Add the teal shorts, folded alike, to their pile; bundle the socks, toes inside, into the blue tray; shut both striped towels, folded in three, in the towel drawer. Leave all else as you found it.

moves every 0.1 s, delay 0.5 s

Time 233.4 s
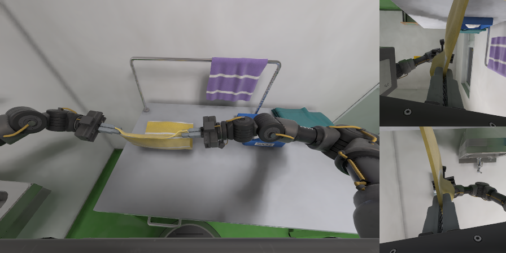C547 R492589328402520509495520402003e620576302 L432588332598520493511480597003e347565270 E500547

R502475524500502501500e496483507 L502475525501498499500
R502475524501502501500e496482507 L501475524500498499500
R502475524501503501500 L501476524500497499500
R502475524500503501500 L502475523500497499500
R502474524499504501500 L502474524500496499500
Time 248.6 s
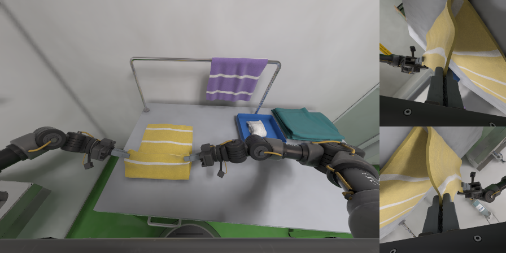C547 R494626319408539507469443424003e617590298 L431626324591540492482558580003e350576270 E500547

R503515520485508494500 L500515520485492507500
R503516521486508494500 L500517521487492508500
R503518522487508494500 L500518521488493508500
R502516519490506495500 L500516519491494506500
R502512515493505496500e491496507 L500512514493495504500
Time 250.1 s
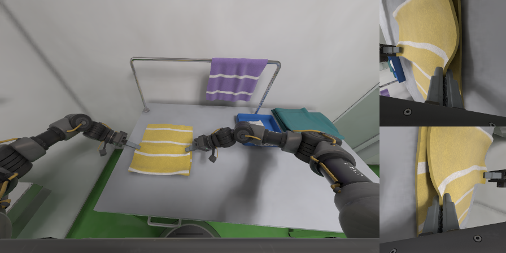C547 R495641339418557506444423470003e607588306 L433641343582557493449577538003e363581289 E500547

hold
hold
R509494499 L492494501
R517489498500500499503 L484489502500500500503
R523486498 L478485502
R520487497 L480486501
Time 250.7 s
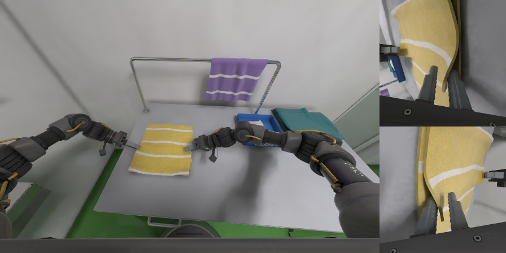C547 R496641339418557506444423470018e607588306 L432641343582557493449577538018e363581289 E500547

R513492498 L486491501
R505496500 L494497500500500500500
L499500500
hold
hold
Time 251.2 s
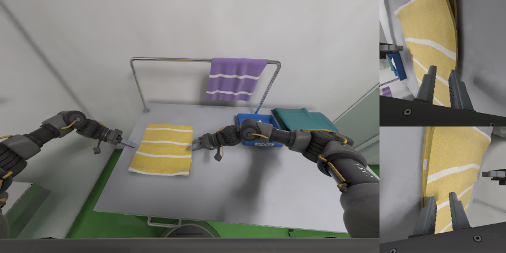C547 R503637338419558506443423470021e613585304 L425637344582557493449577538021e361577289 E500547

hold
hold
R501496503502498498500 L500496503503502501500
R501491506505496496503 L500491506506505503503
R500486511509493495500 L501486510509508505500e503484510
R500484513511491493506 L502484512511509506506e503481513
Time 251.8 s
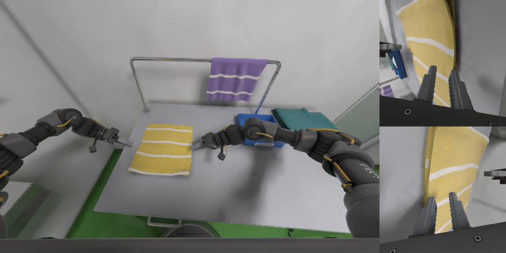C547 R504636338419558506443423470021e614584303 L424636344582557493449577538021e361576289 E500547

R500484515512489492500 L502484515513510506500
R499485516512489492503 L502486515513511507503
R499490515512489492500 L503490516513511507500
R499494516511490492500 L504494516513511507500
R498498516511489492500 L505498516512512506500
R497500516510488492503e480480514 L505500515511512506503
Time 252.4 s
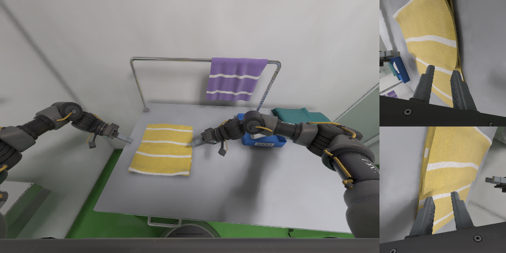C547 R504630342423563506441433455027e611575309 L424630348577563493449568553027e362570293 E500547

R496501516510487492500e478480514 L506501515511513506500e515486519
R496501517510487492500e477480513 L507501515511513506500
R496501516509486493500 L507500516510513506500
R496501517509486493500 L508501516510513507500
R495501518510487493500 L508501517510513507500
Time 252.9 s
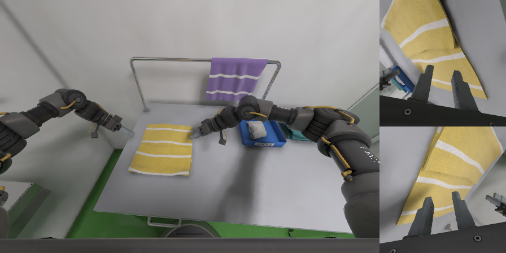C547 R504627349430571505443449435030e605568314 L426627355569572494454550573030e366565299 E500547

R494501519510487492504 L508501518511513507504
R494501519510487492500 L507501519511513506500
R494500521510487492505 L508500521511513506500
R495501523510487492500 L508501522510513506500
R495504526509487492500 L509504525510513507500
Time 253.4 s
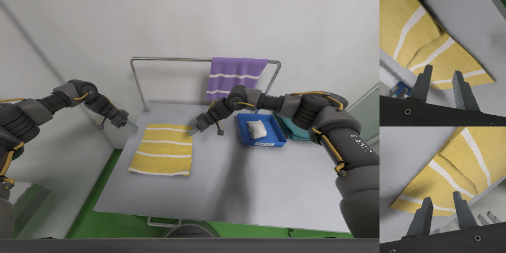C547 R502627358440580502457469415033e592557322 L430627364559580493470530591033e377557310 E500547

R494513529508487492500 L510514528509514507500
R494522531507488493500 L510522531507513507500
R495524528505490494500 L509524527505510506500
R497520522504493495500 L506519522505507505500
R498511512502496497500 L503511512503504503500
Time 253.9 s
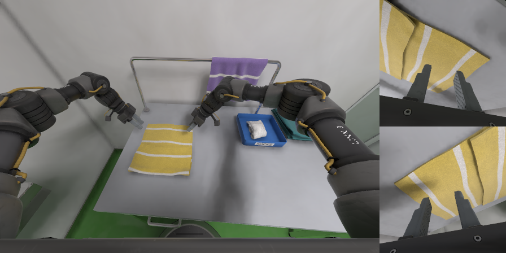C547 R499628368450587503475489404038e576551325 L434628374550587495490511599037e390553318 E500547

hold
L500500500
hold
hold
R500505500 L501505501
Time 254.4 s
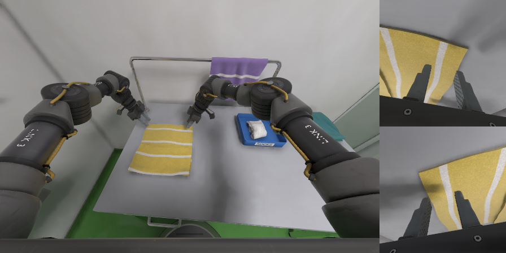C547 R497637381459591503491499400038e555554325 L438637386541591497507500600037e414556325 E500547

R500510500501500500500 L501510500
R500514500 L501514500
R501514501 L500514501
R501514501 L501514501
R501513501 L502513501
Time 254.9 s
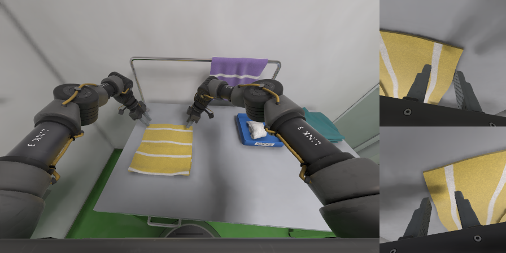C547 R497637382459591503492499400038e554554326 L438637386540591497508500600037e415557326 E500547

R501509501 L501509501
L500504500
hold
hold
hold
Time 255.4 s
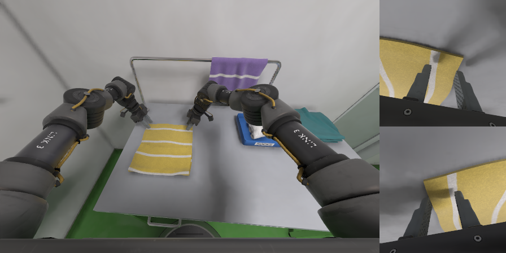C547 R497644382459591503492500400038e553559325 L438644387540591497508500600037e419562326 E500547

R499500500 L501500500
R499502500 L501501500
R498503500 L501503500
R499503500 L501504500
R498503499 L502503500
hold
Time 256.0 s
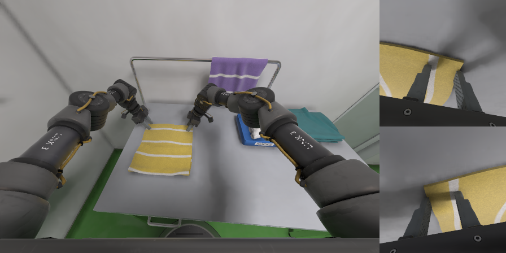C547 R497645382459591504492500400038e552560325 L439645387540591497508500600037e419562326 E500547

hold
R499504500
R499504499500500500494 L501503499500500500495
R499504498 L501503498
R499504497500500500490 L500503497500500500490
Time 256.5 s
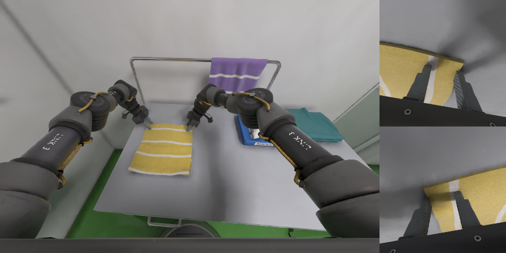C547 R497646383459591504492501400038e551561325 L439646387540591497508500600037e420563327 E500547

R500503497 L500504497
R500504496500500499493 L500504496499500500494
R499504496 L500503496
R500504496499500500496 L499503496500500500495
R500504496 L499504496500500500500
R500504496499500500494 L499504496500500500493
